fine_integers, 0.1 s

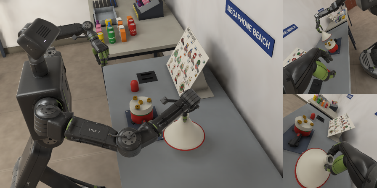R 599 -108 192, -1 8 -100, 27 96 7, 29, tips 15 23 124, 23 67 125, 6 68 125, -10 43 56, -22 42 51. L 267 453 206, 4 -23 -97, -46 86 -22, 35, tips 15 -22 124, 24 -71 126, 6 -72 125, -10 -40 66, -22 -39 59. Base. Camera 288 -1204 1163, 9 80 -59, 98 -18 -8
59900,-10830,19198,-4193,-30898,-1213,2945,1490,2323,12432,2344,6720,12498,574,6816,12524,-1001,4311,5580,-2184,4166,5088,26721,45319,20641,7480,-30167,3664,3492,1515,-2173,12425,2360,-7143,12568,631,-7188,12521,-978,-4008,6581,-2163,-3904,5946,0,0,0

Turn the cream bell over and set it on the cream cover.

57802,-9883,20773,-4352,-30210,-4046,1492,1645,5120,11533,2187,5578,12181,537,5366,11936,-993,4270,5581,-2118,4086,5164,28444,42223,21908,9179,-27958,4763,3532,1527,-2131,12423,2358,-7163,12566,628,-7222,12518,-981,-4000,6580,-2146,-3906,5954,-2,0,0
